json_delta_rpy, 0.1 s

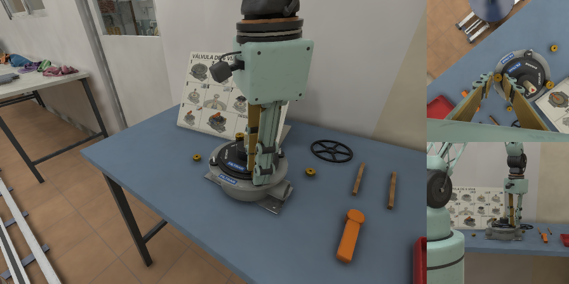R 582 -345 126, 0 0 -100, 70 71 0, 32. Base. Camera 276 -490 406, 64 55 -54, 62 -78 -6

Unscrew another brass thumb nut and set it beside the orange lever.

{"arm": {"grip": 0.20}}
